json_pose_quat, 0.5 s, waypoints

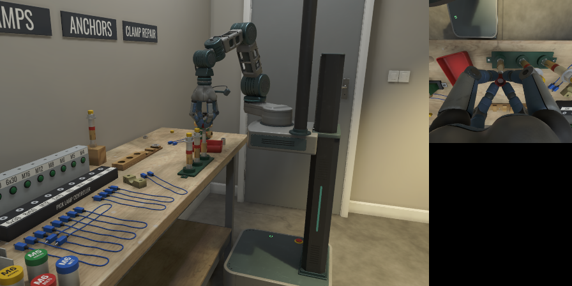R 325 263 164, 0 0 -100, 69 72 0, 18, tips 0 -19 157, 19 0 157, 0 18 157, -18 0 157. Base. Camera -161 1585 452, 30 -92 -26, -95 -32 1
{"arm": {"position": [0.325, 0.263, 0.164], "rotation": [0.001, 0.374, 0.928, 0.000], "gripper": 0.018, "thumb": [0.000, -0.019, 0.157], "index": [0.019, 0.000, 0.157], "middle": [0.000, 0.018, 0.157], "ring": [-0.018, 0.000, 0.157]}, "base": [0.000, 0.000, 0.000]}

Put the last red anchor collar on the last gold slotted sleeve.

{"arm": {"position": [0.325, 0.263, 0.103], "gripper": 0.004, "thumb": [0.000, -0.013, 0.154], "index": [0.009, -0.001, 0.152], "middle": [0.000, 0.007, 0.152], "ring": [-0.008, -0.001, 0.152]}}
